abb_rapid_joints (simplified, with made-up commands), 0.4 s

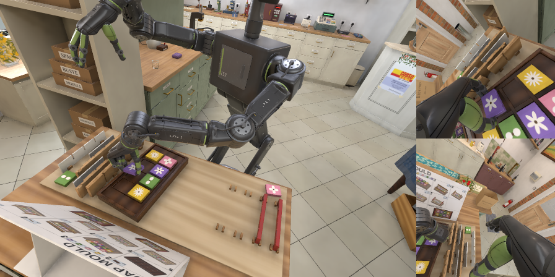R joints 101 22 -61 79 -118 102 -133, 579 -107 420, 0 0 -100, 100 0 0, 96, tips 15 -12 123, 21 106 124, 4 106 125, -13 107 122, -28 104 102. L joints 69 9 -63 55 67 -71 -33, 609 27 83, 2 24 -97, -36 91 21, 51, tips 15 -12 124, 23 -79 125, 7 -79 125, -10 -42 56, -22 -42 51. Torso joints 457. Base. Camera 763 527 647, -56 -53 -64, -74 67 10
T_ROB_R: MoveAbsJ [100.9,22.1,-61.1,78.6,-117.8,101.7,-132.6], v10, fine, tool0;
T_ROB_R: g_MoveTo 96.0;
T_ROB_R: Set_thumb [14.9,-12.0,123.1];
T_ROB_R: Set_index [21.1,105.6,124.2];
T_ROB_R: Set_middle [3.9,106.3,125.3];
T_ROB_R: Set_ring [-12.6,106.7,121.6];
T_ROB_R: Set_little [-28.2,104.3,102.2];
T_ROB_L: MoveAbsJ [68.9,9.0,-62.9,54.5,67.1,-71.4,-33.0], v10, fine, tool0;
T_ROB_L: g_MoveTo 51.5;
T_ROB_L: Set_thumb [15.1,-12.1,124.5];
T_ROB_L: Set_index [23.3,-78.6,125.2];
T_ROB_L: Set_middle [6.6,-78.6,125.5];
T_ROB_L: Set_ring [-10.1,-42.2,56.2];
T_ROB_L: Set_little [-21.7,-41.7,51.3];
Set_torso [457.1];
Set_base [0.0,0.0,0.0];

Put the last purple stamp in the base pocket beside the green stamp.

T_ROB_L: MoveAbsJ [68.7,9.4,-62.8,55.2,67.1,-71.5,-32.8], v10, fine, tool0;
T_ROB_L: g_MoveTo 36.8;
T_ROB_L: Set_thumb [15.4,-24.7,123.4];
T_ROB_L: Set_index [22.7,-72.1,124.6];
T_ROB_L: Set_middle [6.5,-72.2,124.4];
T_ROB_L: Set_ring [-10.2,-42.4,55.8];
T_ROB_L: Set_little [-21.2,-41.2,51.7];
Set_base [0.1,0.1,0.0];
